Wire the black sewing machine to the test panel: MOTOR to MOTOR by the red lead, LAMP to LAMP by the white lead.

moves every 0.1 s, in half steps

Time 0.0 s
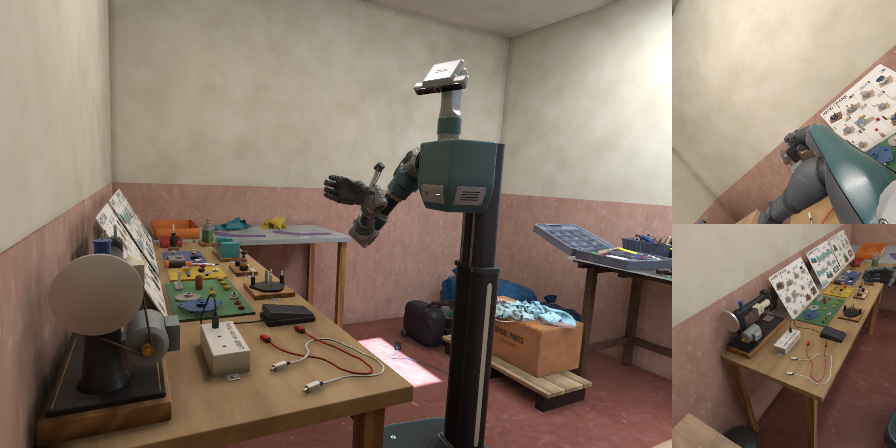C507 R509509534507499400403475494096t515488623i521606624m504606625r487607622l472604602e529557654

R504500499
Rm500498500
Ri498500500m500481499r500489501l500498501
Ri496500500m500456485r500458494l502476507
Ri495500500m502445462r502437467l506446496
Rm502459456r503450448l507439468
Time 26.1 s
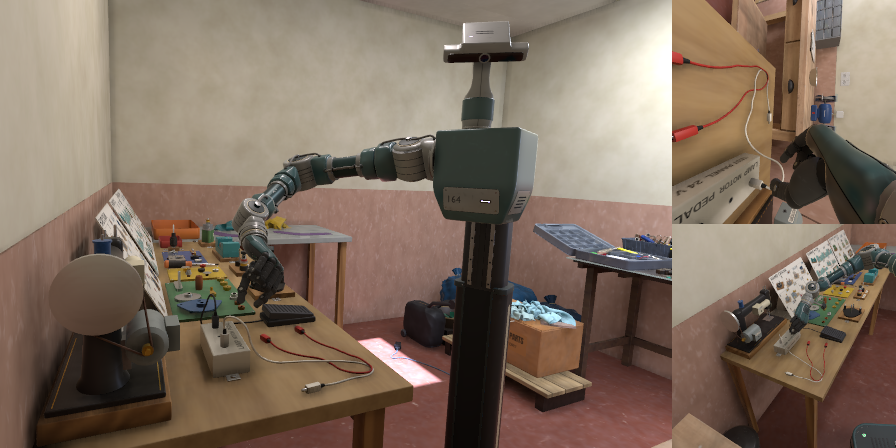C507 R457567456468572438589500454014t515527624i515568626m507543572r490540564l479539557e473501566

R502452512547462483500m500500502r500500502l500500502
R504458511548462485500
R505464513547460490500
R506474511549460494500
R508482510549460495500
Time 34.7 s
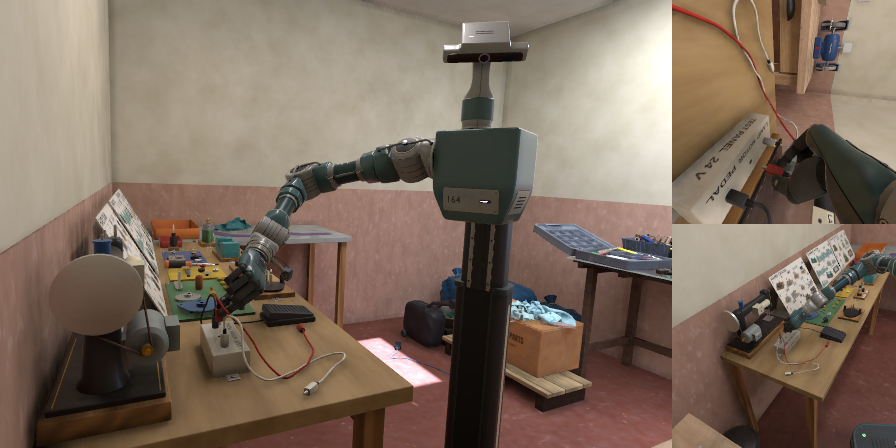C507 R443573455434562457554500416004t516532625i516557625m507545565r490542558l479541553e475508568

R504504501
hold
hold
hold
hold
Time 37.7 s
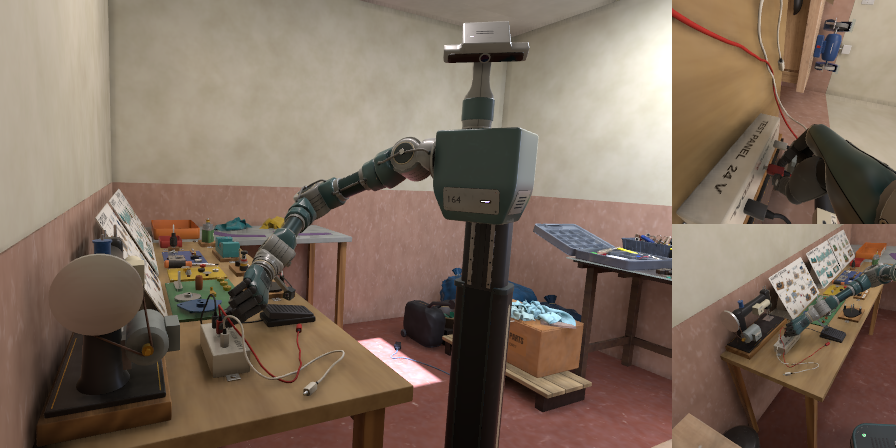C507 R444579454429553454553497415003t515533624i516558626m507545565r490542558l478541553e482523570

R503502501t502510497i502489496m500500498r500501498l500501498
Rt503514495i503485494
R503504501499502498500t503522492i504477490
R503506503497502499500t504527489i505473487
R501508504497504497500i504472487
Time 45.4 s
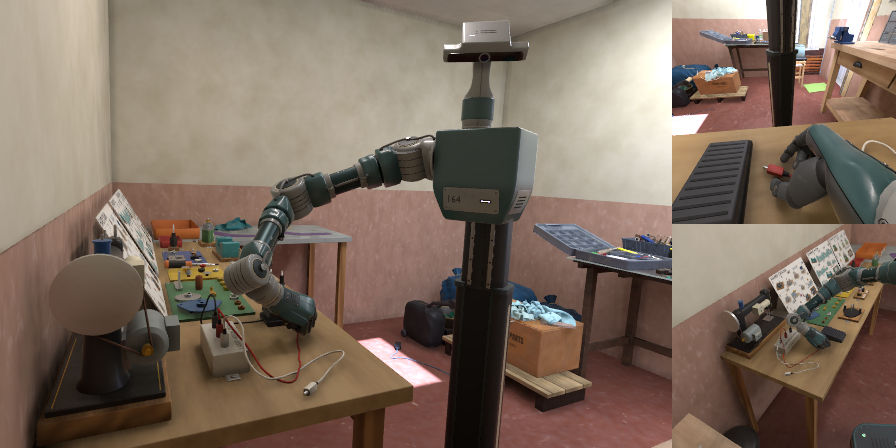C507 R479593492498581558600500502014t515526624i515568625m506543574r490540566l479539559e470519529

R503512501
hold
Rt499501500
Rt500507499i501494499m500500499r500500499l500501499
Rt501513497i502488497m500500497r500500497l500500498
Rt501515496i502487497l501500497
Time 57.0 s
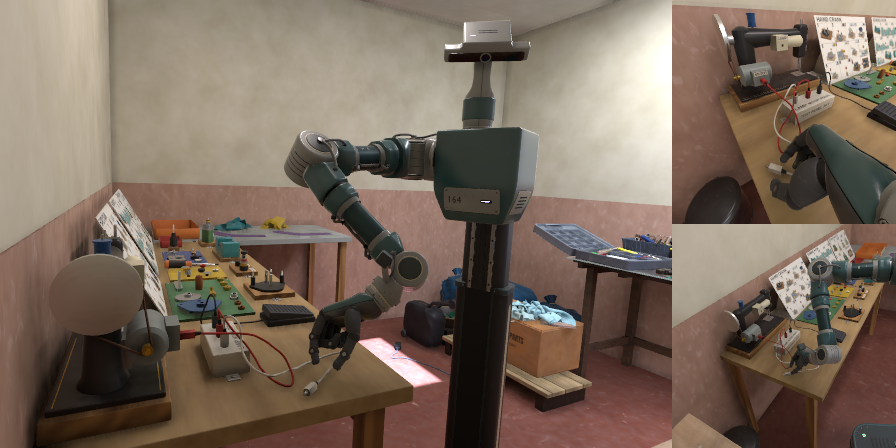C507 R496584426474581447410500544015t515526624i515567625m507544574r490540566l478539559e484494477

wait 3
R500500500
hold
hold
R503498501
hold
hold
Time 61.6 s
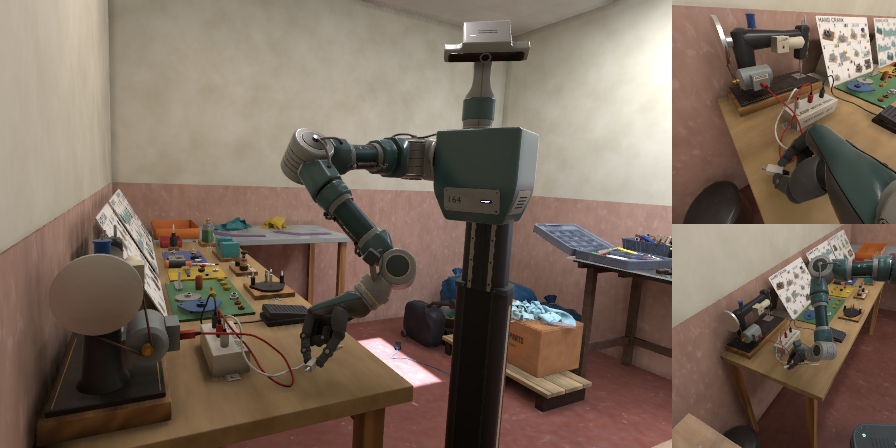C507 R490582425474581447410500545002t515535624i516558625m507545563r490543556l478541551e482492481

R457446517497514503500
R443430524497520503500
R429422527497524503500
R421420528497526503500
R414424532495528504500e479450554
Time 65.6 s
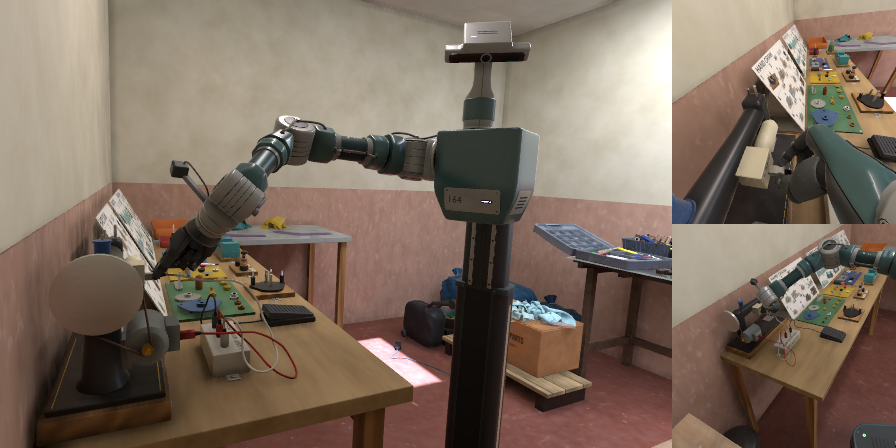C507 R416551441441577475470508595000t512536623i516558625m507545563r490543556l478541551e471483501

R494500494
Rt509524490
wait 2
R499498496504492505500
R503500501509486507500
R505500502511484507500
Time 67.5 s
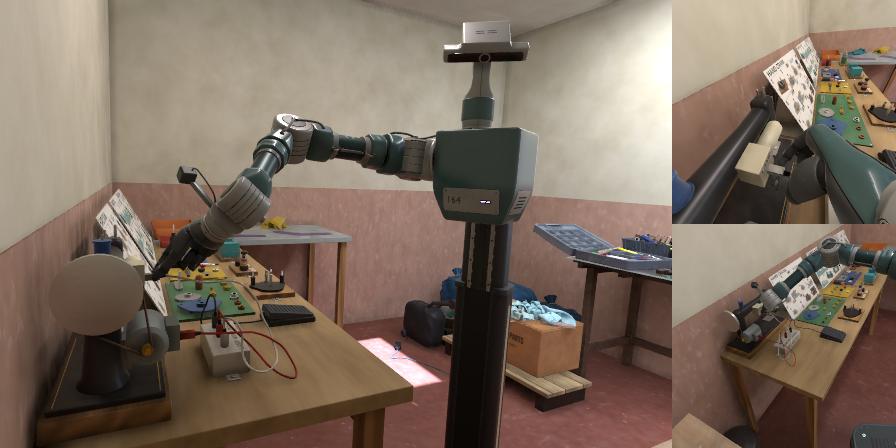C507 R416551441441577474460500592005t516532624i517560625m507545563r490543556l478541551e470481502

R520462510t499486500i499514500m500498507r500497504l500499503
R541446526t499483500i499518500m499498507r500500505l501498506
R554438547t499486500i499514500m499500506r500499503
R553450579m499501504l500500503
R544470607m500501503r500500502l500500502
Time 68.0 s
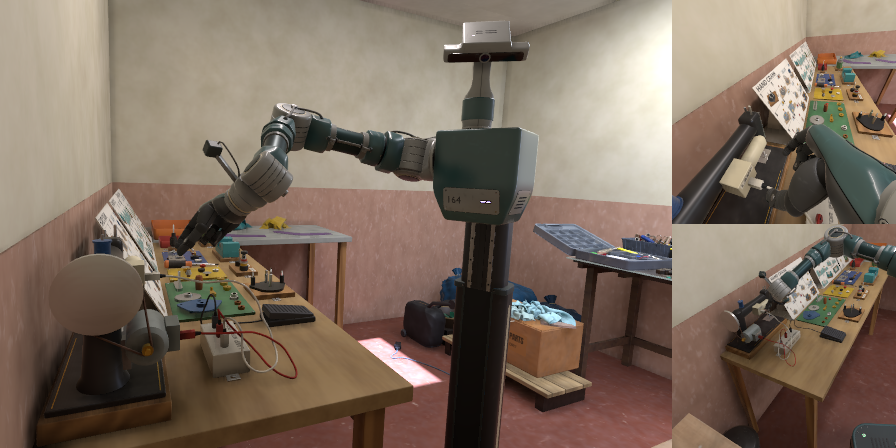C507 R426539451441576474460500592035t515512624i515581625m506543572r490540562l479540557e468473515

R533486620r500500502l500500502e490486610
R528490611i500501500m500500501r500500502
R523494585r500500502
R515496556r500500502
R509498526
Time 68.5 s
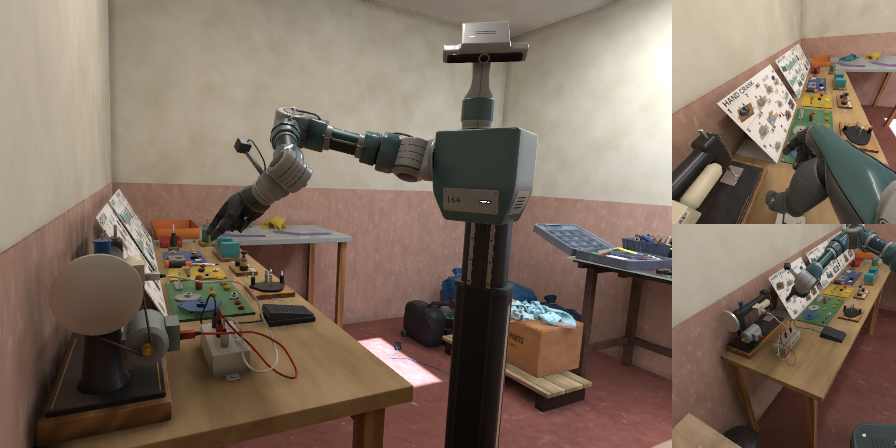C507 R432536476441577474460500592037t515511624i515583625m506543574r490541565l478540559e467471539

Rr500500501
hold
R503498501
hold
hold
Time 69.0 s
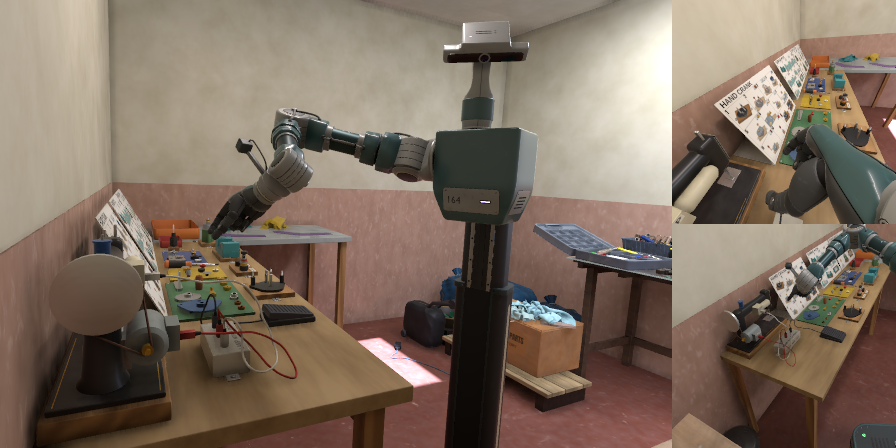C507 R432536476441577474460500592037t515511624i515583625m506543574r490541566l478540559e467471540

R503498501
R503498503
hold
hold
hold
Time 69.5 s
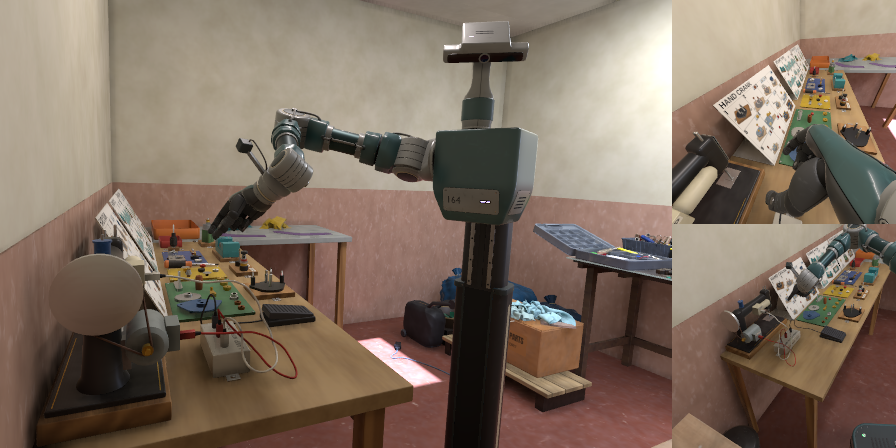C507 R432536477441577475460500592037t515511624i515583625m506543574r490541566l478540559e467471540

hold
hold
hold
hold
hold
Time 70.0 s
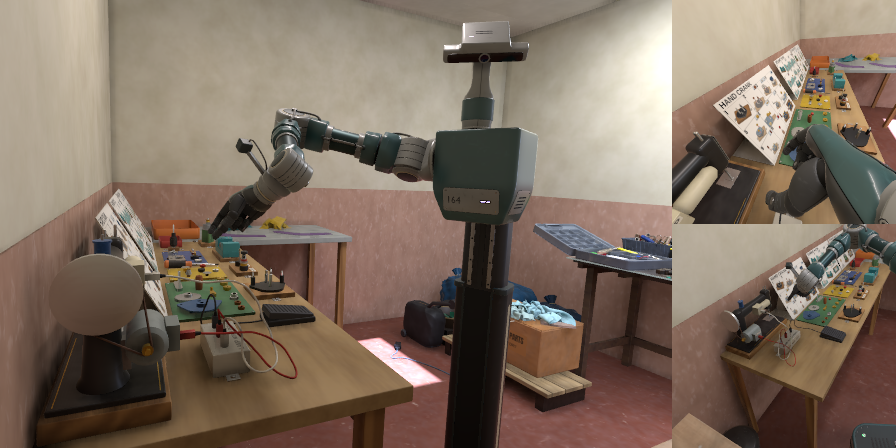C507 R432536477441577475460500592037t515511624i515583625m506543574r490541566l478540559e467471540

done
